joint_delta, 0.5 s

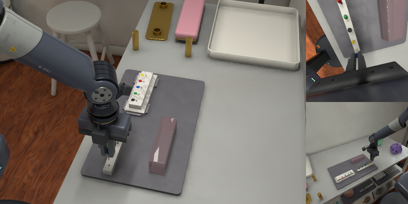R joints -27 36 97 0 47 114, 427 191 82, -1 0 -100, 100 4 -1, 9. Torso joints 454. Camera 691 -339 833, -19 68 -71, 96 27 0

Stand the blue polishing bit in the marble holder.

R410509402500587591497
